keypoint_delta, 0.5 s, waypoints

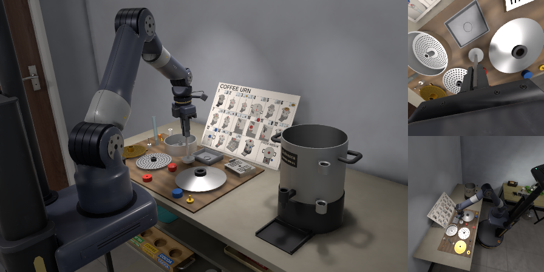R -102 532 1345, 1 100 -1, 53 -1 -85, 9. Base. Camera 1460, -2 38 93, 100 6 0

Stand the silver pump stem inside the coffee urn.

R522361481500499497495499505
